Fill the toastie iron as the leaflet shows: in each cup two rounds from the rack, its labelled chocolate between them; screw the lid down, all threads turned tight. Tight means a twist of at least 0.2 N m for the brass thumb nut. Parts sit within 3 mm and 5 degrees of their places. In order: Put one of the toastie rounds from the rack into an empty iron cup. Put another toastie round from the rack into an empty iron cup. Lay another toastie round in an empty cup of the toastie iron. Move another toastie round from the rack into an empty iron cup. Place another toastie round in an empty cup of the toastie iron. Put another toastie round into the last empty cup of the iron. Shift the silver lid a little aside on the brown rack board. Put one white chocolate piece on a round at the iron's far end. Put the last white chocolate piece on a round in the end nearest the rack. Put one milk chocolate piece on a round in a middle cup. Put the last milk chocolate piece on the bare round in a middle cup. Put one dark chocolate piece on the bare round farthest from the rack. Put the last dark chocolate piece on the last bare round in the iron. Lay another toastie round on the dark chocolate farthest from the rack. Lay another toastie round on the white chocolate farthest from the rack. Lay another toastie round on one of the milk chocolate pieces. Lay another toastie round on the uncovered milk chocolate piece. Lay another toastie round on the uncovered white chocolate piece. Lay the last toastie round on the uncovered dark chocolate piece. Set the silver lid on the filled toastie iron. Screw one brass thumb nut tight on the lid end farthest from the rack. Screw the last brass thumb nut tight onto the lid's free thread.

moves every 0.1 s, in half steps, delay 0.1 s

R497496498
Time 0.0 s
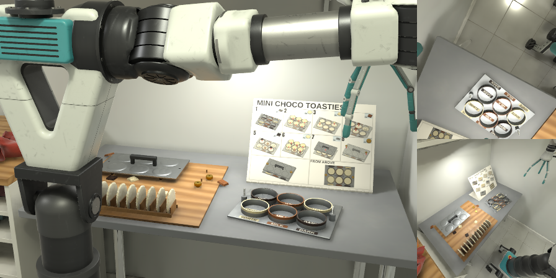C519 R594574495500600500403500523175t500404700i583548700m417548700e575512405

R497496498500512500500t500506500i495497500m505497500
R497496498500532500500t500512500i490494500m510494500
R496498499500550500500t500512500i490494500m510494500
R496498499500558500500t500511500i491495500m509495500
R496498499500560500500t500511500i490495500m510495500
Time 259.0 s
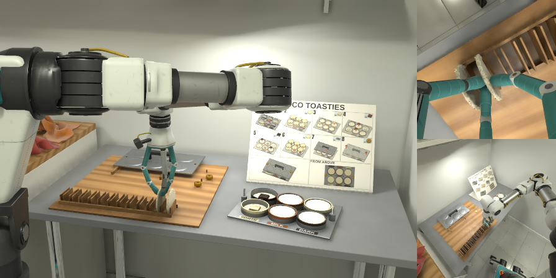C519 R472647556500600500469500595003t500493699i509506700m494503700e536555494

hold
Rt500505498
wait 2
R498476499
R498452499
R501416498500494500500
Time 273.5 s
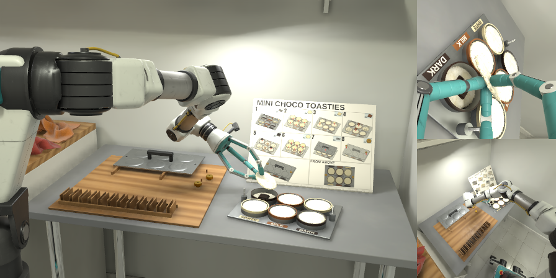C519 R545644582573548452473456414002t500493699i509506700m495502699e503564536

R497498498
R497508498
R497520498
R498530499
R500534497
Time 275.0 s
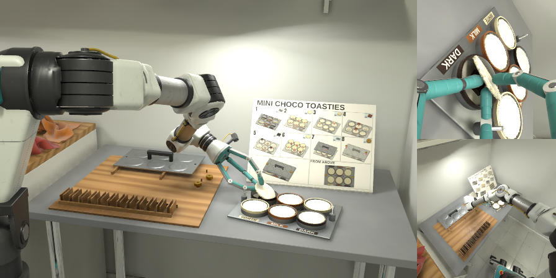C519 R545653582574548452473456414014t500487699i514508700m490505699e500570537

hold
hold
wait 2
Rm501500500
Rt500505499i494496499m506497499
Rt500500501i500500501m500500501
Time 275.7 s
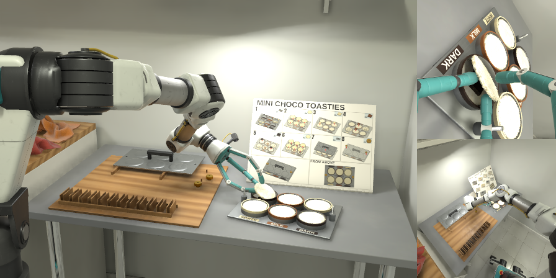C519 R545653582574548452473456414025t500481699i517510699m484509699e500570537

R498496496t500503499i496498499m504498499
Ri497498499
Rt500501499i497498499m502499499
Ri501500500m499500500
Rt500498501m498501501
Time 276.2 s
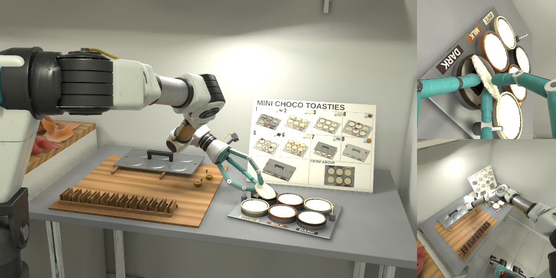C519 R545653582574548452473456414016t500484698i512507698m488507698e500569537

Ri502502501
Rt500497501i503502501m497502501
Rt500496501i505503501m496503501
Rt500496500m495503500
Rm497502500
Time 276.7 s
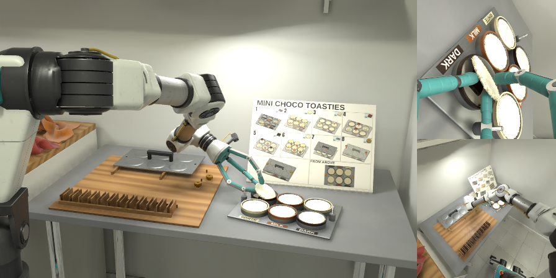C519 R545653582574548452473456414024t500481699i516509699m484509699e500569537

Rt500499500
hold
hold
R490490503
R482482507
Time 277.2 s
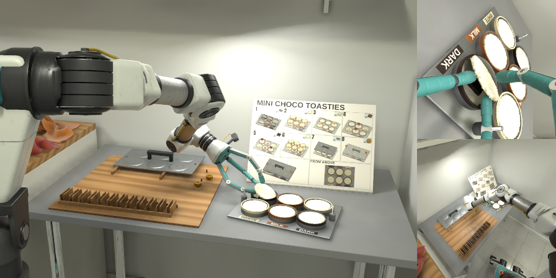C519 R545653582574548452473456414030t500478700i518511699m481511699e500569537

R476476512
R473472513
R477464511504500505500
R485452506508500513500
R510432497519500531500
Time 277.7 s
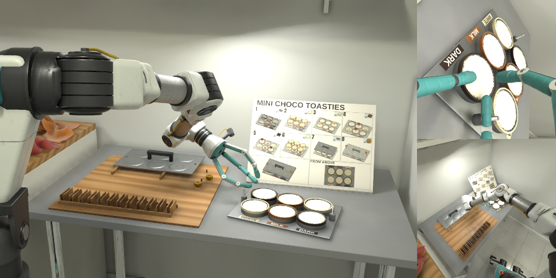C519 R540648585573550453474457414030t500478700i518511699m481511699e501565538

R532414487530500547500e617408420
R549404481535500553500
R548404479533500552500
R538422486526500542500
R527442490517500530500
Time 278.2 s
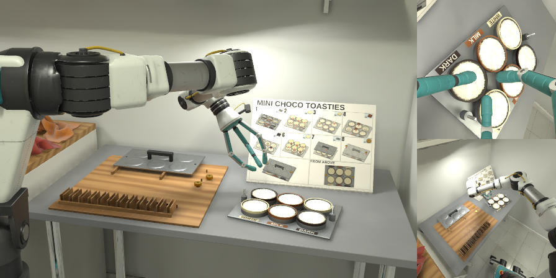C519 R546634584554577466486468406030t500478700i518511699m481511699e521550521

R514466495510500517500
hold
hold
R497496498
hold
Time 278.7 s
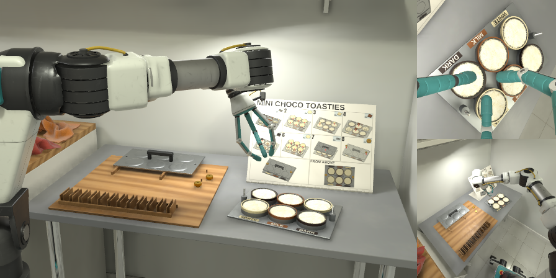C519 R549627583542586473490474404030t500478700i518511699m481511699e527547512

R496496499
R482496507504504501500
R465496521508510503500
R440496540514518505500
R418496556518522509500
R406496567522526511500
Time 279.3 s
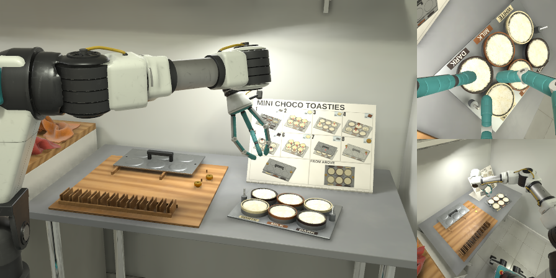C519 R542627588539589474484479404030t500478700i518511699m481511699e524547517

R398498571523528512500e459498552
R395498571522530514500
R394498573522530514500
R394500573522532514500
R394504573519532514500
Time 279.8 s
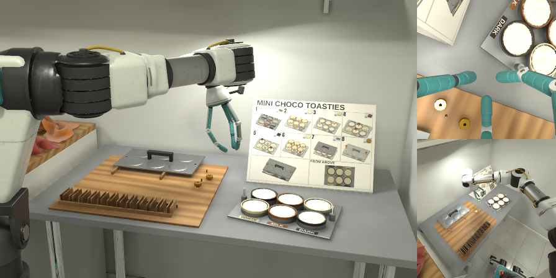C519 R519628605525595483464493407030t500478700i518511699m481511699e515547528

R395506574519532514500
R395506574518530516500
R396508573518530516500e441510546
R396508570517532518500e437508548
R400510568517530518500
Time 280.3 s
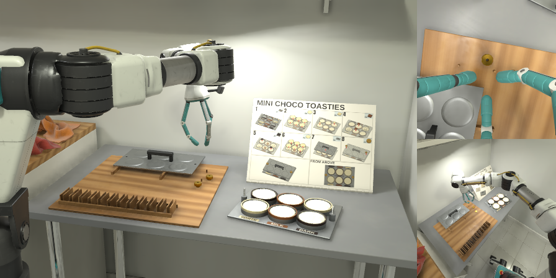C519 R496630623511599491443499418030t500478700i518511699m481511699e503549539

R408510564515528516500
R429512549512522511500
R448510533508516509500
R471508516
R486502505503504502500
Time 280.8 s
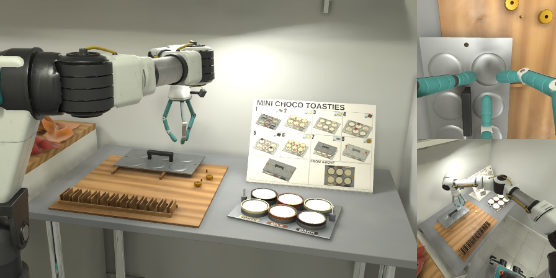C519 R480633635501600498430500428030t500478700i518511699m481511699e494551544

hold
hold
hold
R496496495 B501500500
R497496490 B503499500
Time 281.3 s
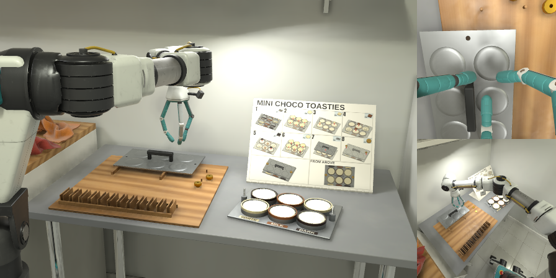C519 R478634636500600500429500430030t500478700i518511699m481511699e493552545

R496496482 B506498500
R495498476 B509498500
R494498471 B512497500
R492498467 B513497500
R492496467 B513497500
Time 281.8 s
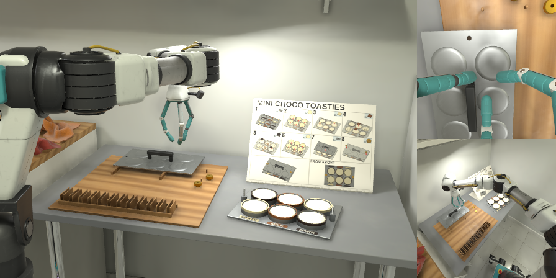C519 R478634636500600500429500430030t500478700i518511699m481511699e498552546

R494496468 B512497500
R493494472 B510498500
R494496478 B506499500
B503499500
R494496491
